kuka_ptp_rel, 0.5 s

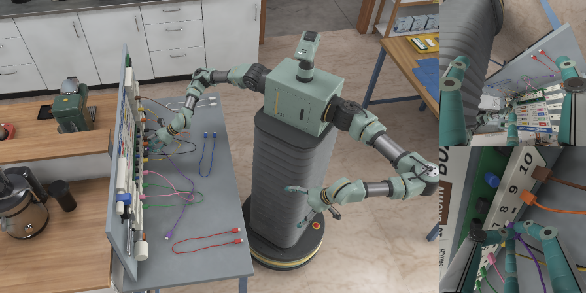R joints -16 66 -5 112 31 -77 -72, 420 -597 115, 55 -53 -64, -41 49 -77, 5, tips 0 -4 140, 13 3 144, -14 3 144. L joints 95 71 -96 122 -88 76 52, 383 230 286, -2 -53 -85, 88 39 -27, 142, tips 0 82 147, 71 -41 147, -71 -41 147. Torso joints 482. Base. Camera 1164 479 1491, -51 -43 -74, -61 79 -4

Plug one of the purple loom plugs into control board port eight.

R: PTP_REL {A1 -2.31, A2 -0.83, A3 -0.40, A4 -1.25, A5 -4.28, A6 2.24, A7 0.48}
R: GRIP(16.1)
R: SET_thumb({thumb_x 0.0, thumb_y -1.1, thumb_z 1.0})
R: SET_index({index_x -1.0, index_y -0.1, index_z -1.0})
